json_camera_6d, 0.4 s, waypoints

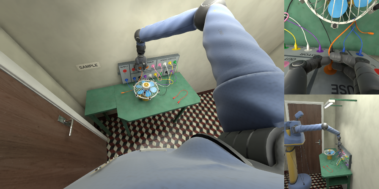R -16 -259 1014, -3 53 85, -95 24 -18, 0, tips 0 -13 160, 15 3 159, -15 11 162. Base. Head -12 53. Camera 854, 0 -60 -80
{"arm": {"position": [-0.016, -0.259, 1.014], "rotation": [0.302, 0.811, -0.500, -0.953, 0.243, -0.182], "gripper": 0.000, "thumb": [0.000, -0.013, 0.160], "index": [0.015, 0.003, 0.159], "middle": [-0.015, 0.011, 0.162]}, "base": [0.000, 0.000, 0.000], "head": [-0.218, 0.918]}

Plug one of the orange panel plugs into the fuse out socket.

{"arm": {"position": [-0.018, -0.265, 1.018], "rotation": [0.301, 0.811, -0.501, -0.953, 0.242, -0.182], "gripper": 0.000, "thumb": [0.000, 0.007, 0.145], "index": [0.015, -0.009, 0.151], "middle": [-0.015, -0.009, 0.150]}, "base": [0.000, 0.000, 0.000], "head": [-0.217, 0.918]}
